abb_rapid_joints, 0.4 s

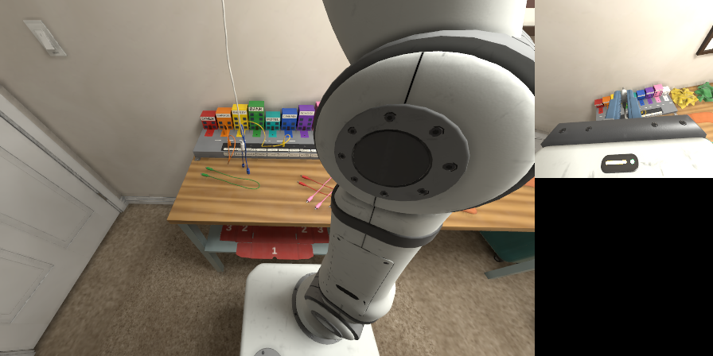R joints -52 6 41 -49 90 -141, 450 230 689, 87 -11 -48, -13 -99 -1, 10. Torso joints 350. Base. Camera 1 151 578, 65 1 -76, 2 -100 0
MoveAbsJ [-52.4,5.7,40.8,-49.0,90.3,-140.7], vmax, fine, tool0;
g_MoveTo 10.5;
Set_torso [350.1];
Set_base [0.0,0.0,0.0];

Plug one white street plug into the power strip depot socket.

MoveAbsJ [-49.2,10.6,25.3,-44.0,92.9,-152.2], vmax, fine, tool0;
g_MoveTo 0.0;
Set_base [-0.1,0.0,0.0];
